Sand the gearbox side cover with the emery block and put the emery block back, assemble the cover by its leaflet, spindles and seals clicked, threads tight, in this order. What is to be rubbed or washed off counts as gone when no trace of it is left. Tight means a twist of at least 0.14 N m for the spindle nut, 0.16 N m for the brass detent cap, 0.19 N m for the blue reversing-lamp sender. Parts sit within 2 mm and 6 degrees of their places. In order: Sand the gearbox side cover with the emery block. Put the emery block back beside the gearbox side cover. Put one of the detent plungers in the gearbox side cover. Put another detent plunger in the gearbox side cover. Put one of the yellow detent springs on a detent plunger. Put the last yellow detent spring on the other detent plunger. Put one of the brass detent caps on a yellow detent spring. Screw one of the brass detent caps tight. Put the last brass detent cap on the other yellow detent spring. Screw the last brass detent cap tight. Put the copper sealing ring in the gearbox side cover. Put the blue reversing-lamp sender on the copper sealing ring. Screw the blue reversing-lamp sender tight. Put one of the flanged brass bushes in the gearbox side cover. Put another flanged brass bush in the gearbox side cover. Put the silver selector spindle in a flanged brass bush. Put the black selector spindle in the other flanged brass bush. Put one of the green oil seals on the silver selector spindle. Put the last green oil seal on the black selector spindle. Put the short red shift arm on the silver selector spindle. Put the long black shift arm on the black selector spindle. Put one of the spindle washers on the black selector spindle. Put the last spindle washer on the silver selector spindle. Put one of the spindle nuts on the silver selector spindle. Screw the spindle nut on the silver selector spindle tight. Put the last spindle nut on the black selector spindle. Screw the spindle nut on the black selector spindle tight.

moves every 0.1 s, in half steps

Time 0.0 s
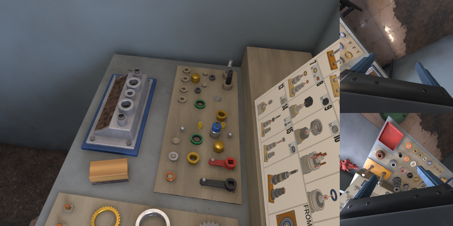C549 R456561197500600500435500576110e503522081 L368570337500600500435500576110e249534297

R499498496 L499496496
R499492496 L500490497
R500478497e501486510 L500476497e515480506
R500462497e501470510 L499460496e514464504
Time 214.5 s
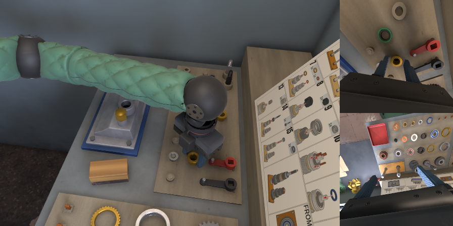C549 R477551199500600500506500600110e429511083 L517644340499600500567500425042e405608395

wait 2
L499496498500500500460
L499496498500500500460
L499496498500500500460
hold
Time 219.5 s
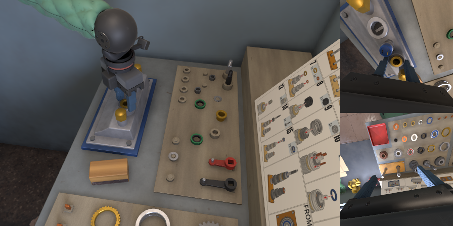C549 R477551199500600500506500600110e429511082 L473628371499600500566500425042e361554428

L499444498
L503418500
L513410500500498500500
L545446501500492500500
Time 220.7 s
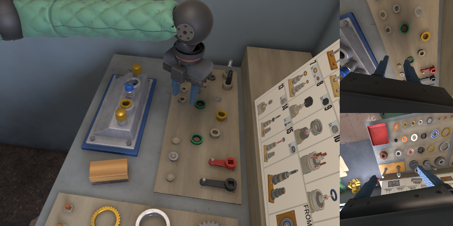C549 R477551199500600500506500600110e429511082 L514625374499600499581500441042e394591410

L598542504502484499500
L592540504502486499500
L583536503503488497500
L564526501503490497500
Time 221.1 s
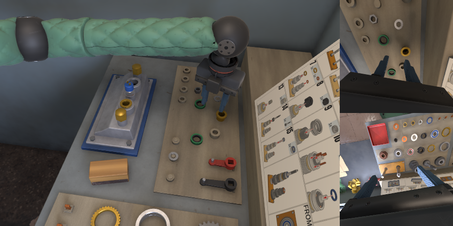C549 R477551199500600500506500600110e429511082 L534635376499600499587500450042e411597398

L540516501
L517506499502498499500
L504500499
hold
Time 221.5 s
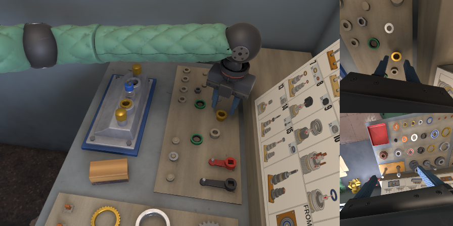C549 R477551199500600500506500600110e429511082 L540637376499600500588500452042e415598394

hold
hold
L499512498
L498528501
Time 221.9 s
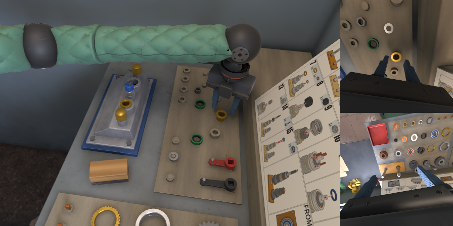C549 R477551199500600500506500600110e429511082 L540638376500600500588500452042e415599394

L498528501
L499518498
hold
L496500498
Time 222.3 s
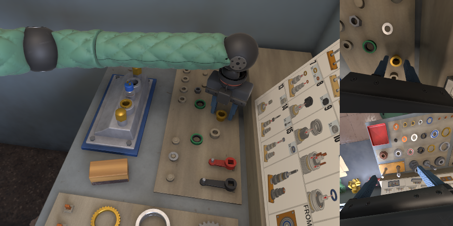C549 R477551199500600500506500600110e429511082 L540644376500600500588500452042e415600394

hold
hold
L499496498500500500460
L499496498500500500460
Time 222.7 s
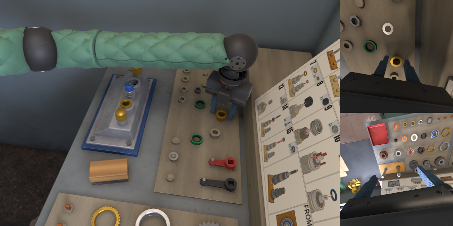C549 R477551199500600500506500600110e429511082 L540644376500600500588500452034e415600394

L499496498500500500466
hold
L496494498
L496490498
L499484498
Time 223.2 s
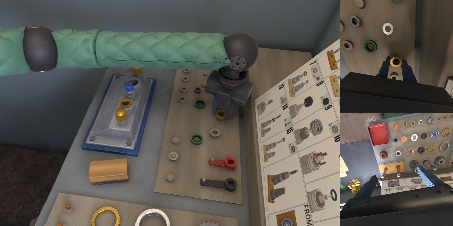C549 R477551199500600500506500600110e429511082 L540643376500600500588500452031e415600394

L499472498
L492462499500496500500
L462454508500486500500
L430454517500474500500
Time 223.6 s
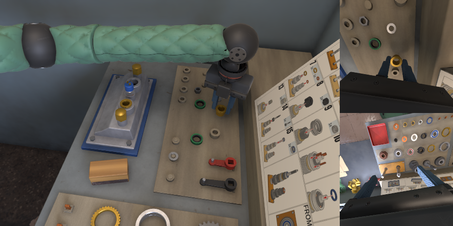C549 R477551199500600500506500600110e429511082 L537637377499600500590500456031e412598396

L408450525500466500500
L401448525500462500500
L401448525500462500500
L401450523498462501500
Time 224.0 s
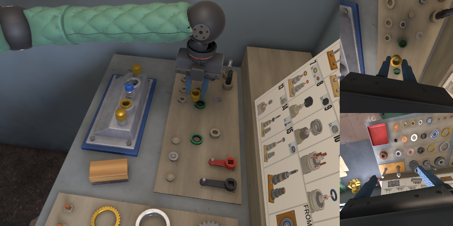C549 R476551199500600500506500600110e429511082 L517627382501600500598499482031e395593409

L401450523498462501500
L403450524500462503500
L400448527500462503500
L406450524498464501500e421410546
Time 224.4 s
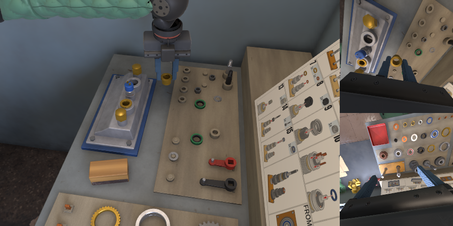C549 R477551199500600500506500600110e429511082 L497617387500600500600500510031e376580420

L419456521500470500500e434404537
L435466516500476500500
L443474514498480501500
L449486514498482501500
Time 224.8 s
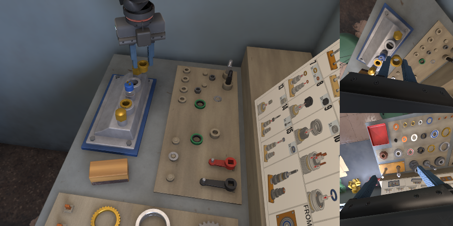C549 R477551199500600500506500600110e429511082 L482610391500600500596500529031e361553428

L458520512500484500500
L467548507500488500500
L481550503
L493534501
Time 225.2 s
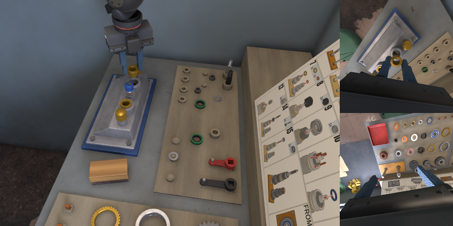C549 R477551199500600500506500600110e429511082 L476618393499600500593501537031e357536428

L497514500
L496500498
hold
hold
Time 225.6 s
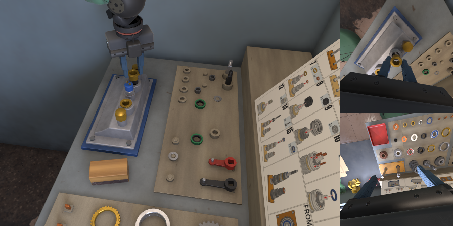C549 R477551199500600500506500600110e429511082 L476620393499600500593501537031e357537428

hold
hold
L496510501
L494522500
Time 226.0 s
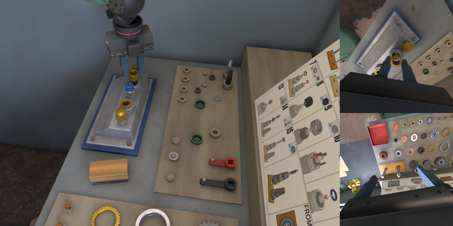C549 R477551199500600500506500600110e429511082 L476621393499600500593501537031e357538428

L494526500
L494520500
L496518498
L496514498
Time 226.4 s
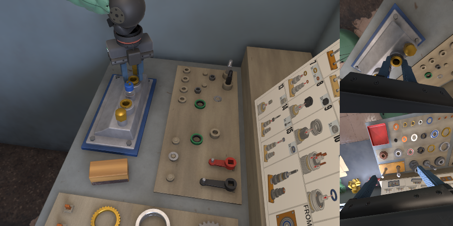C549 R477551199500600500506500600110e429511082 L476627393499600500593501537030e358541428

L497506500
hold
hold
hold
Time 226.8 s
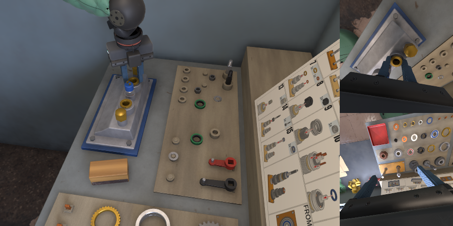C549 R477551199500600500506500600110e429511082 L476628393500600500593500537030e358542428

L497500500499500498510
L497500500499500498507
L496500498500500500500
hold
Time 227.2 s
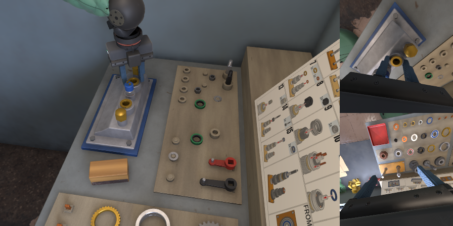C549 R477551199500600500506500600110e429511083 L476628393500600500593500537037e358541428

hold
hold
hold
L497474500
L500448500
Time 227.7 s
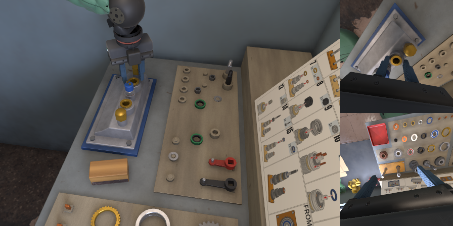C549 R477551199500600500506500600110e429511082 L476625393500600500593500537037e358540428

L512424505500494500500
L526424509500488500500
L541450515500482500500
L549488521500478500500
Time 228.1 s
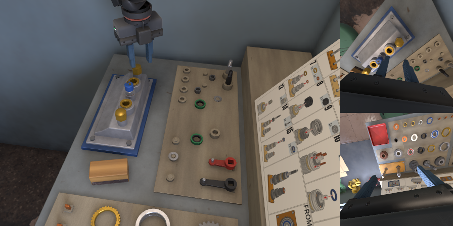C549 R477551199500600500506500600110e429511082 L483613396500600499589500546037e359549428

L553506523500476500500
L566510526500474500500
L581512528503468500500
L590514529503464500500
